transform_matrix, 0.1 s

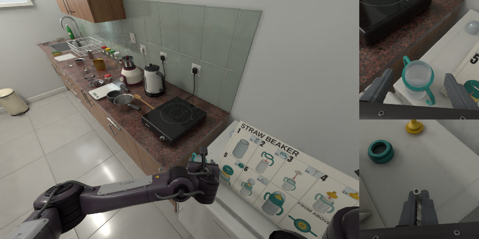R 231 -693 56, 69 -1 -72, -1 -100 0, 6. L 424 -203 147, 72 -30 -63, -39 -92 0, 78. Base. Camera 133 -27 699, 70 -20 -68, -27 -96 0
right matrix: 0.721 -0.009 0.693 0.231 -0.006 -1.000 -0.007 -0.693 0.693 0.001 -0.721 0.056; gripper: 0.006
left matrix: 0.580 -0.389 0.716 0.424 -0.247 -0.921 -0.301 -0.203 0.776 -0.003 -0.630 0.147; gripper: 0.078
base: 0.000 0.000 0.000

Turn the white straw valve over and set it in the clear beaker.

right matrix: 0.720 -0.017 0.694 0.233 -0.019 -1.000 -0.006 -0.693 0.694 -0.009 -0.720 0.075; gripper: 0.000
left matrix: 0.603 -0.388 0.697 0.429 -0.170 -0.916 -0.363 -0.209 0.780 0.100 -0.618 0.162; gripper: 0.072
